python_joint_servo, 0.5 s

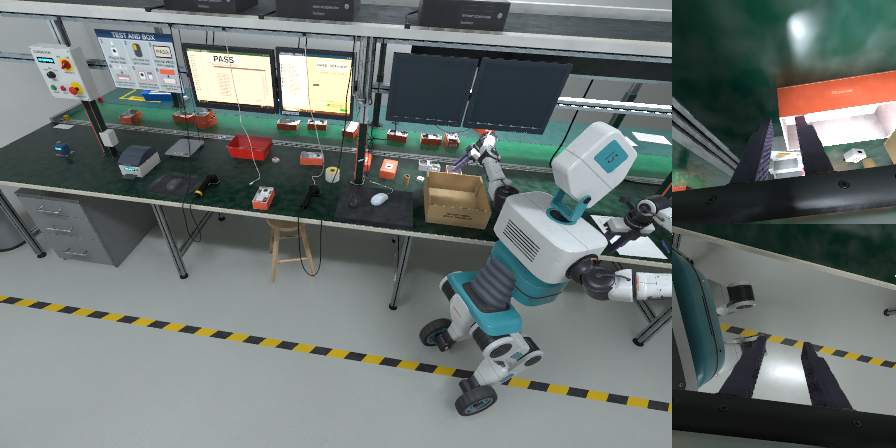R joints 128 42 -81 129 -53 84 -158, 270 -80 954, 11 22 -97, 94 -34 3, 48. L joints 104 72 -124 25 78 -94 -76, 213 835 784, -51 26 -82, -45 -89 0, 30. Torso joints 177. Base. Camera -998 -707 1838, 23 73 -64, 96 -27 3
right.servo_j([2.238, 0.732, -1.415, 2.252, -0.919, 1.474, -2.756])
right.gripper.move(0.048)
left.servo_j([1.807, 1.255, -2.166, 0.439, 1.354, -1.638, -1.320])
left.gripper.move(0.030)
torso.move(0.177)
base.move(0.000, 0.000, 0.000)

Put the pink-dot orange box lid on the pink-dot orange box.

left.servo_j([1.806, 1.253, -2.165, 0.436, 1.355, -1.637, -1.323])
left.gripper.move(0.000)
